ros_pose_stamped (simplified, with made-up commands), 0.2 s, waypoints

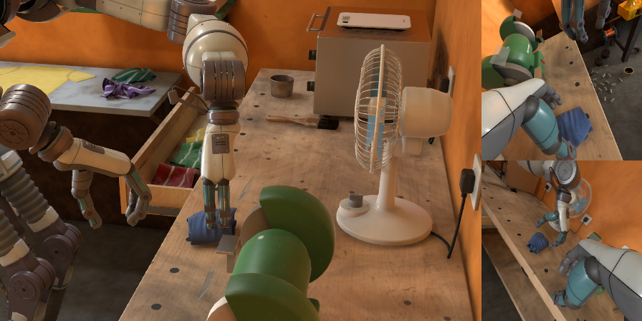R 532 -567 1003, 8 4 -100, 90 42 9, 43, tips 21 26 153, 30 90 155, 6 90 155. L 674 -373 945, -9 29 -95, -27 91 31, 95, tips 21 0 153, 30 -115 155, 6 -115 155. Base. Camera 956 -1598 1614, -16 89 -42, 98 18 1
right_pose: {position: {x: 0.5319, y: -0.5674, z: 1.0028}, orientation: {x: 0.536, y: 0.843, z: 0.037, w: 0.022}}
right_gripper: {position: 0.0433}
right_thumb: {thumb_x: 0.0209, thumb_y: 0.0262, thumb_z: 0.1534}
right_index: {index_x: 0.0299, index_y: 0.0896, index_z: 0.1546}
right_middle: {middle_x: 0.0058, middle_y: 0.0903, middle_z: 0.1547}
left_pose: {position: {x: 0.6744, y: -0.3726, z: 0.9452}, orientation: {x: 0.144, y: -0.977, z: -0.154, w: 0.025}}
left_gripper: {position: 0.0954}
left_thumb: {thumb_x: 0.0211, thumb_y: 0.0004, thumb_z: 0.1532}
left_index: {index_x: 0.0301, index_y: -0.1155, index_z: 0.1551}
left_middle: {middle_x: 0.0056, middle_y: -0.1154, middle_z: 0.1549}
base: {forward: 0.0000, left: 0.0000, turn_left: 0.000}

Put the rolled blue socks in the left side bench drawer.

right_pose: {position: {x: 0.5320, y: -0.5670, z: 1.0032}, orientation: {x: 0.536, y: 0.843, z: 0.037, w: 0.022}}
right_gripper: {position: 0.0437}
right_thumb: {thumb_x: 0.0211, thumb_y: 0.0265, thumb_z: 0.1534}
right_index: {index_x: 0.0299, index_y: 0.0897, index_z: 0.1546}
right_middle: {middle_x: 0.0058, middle_y: 0.0897, middle_z: 0.1547}
left_pose: {position: {x: 0.6753, y: -0.3822, z: 0.9366}, orientation: {x: 0.144, y: -0.978, z: -0.151, w: 0.023}}
left_gripper: {position: 0.0952}
left_thumb: {thumb_x: 0.0212, thumb_y: 0.0003, thumb_z: 0.1532}
left_index: {index_x: 0.0300, index_y: -0.1156, index_z: 0.1550}
left_middle: {middle_x: 0.0056, middle_y: -0.1155, middle_z: 0.1549}
base: {forward: 0.0000, left: 0.0001, turn_left: 0.000}
